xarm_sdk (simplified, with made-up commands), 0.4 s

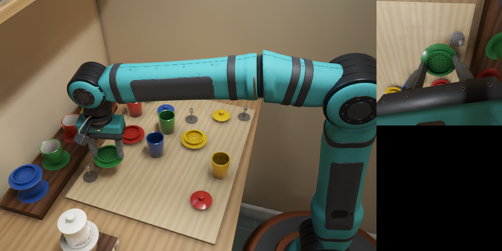R 648 276 93, 0 0 -100, 87 50 0, 59. Camera 125 653 768, 41 -60 -69, -83 -56 0
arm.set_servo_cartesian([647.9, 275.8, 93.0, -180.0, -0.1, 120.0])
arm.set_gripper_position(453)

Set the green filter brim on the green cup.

arm.set_servo_cartesian([750.0, 320.0, 126.5, -180.1, -0.1, 120.0])
arm.set_gripper_position(407)
